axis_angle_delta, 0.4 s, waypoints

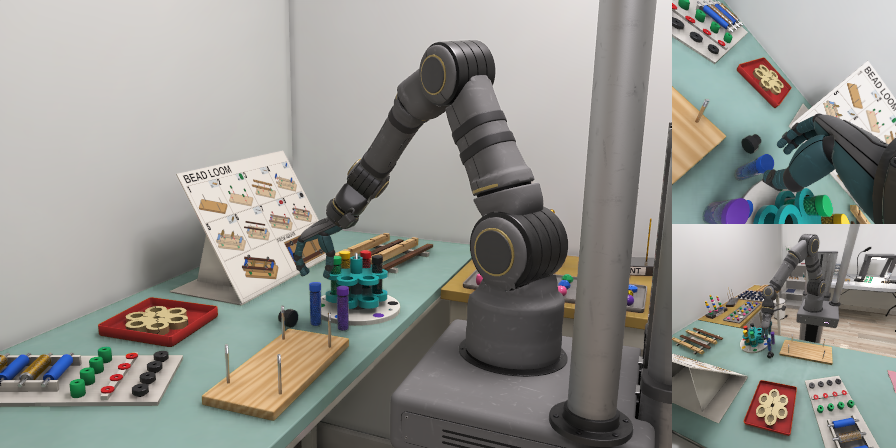R 478 -190 113, 0 0 -100, 100 3 0, 34, tips 12 16 104, 18 63 105, 3 63 105. Base. Camera -102 894 501, 43 -87 -23, -90 -44 -1

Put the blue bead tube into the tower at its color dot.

position: 0.0 0.1 -2.8; rotation: 0.28 0.03 0.96 0.4; gripper: 3.4; thumb: 0.0 0.0 0.0; index: 0.0 0.0 0.0; middle: 0.0 0.0 0.0
base: 0.0 0.0 0.0
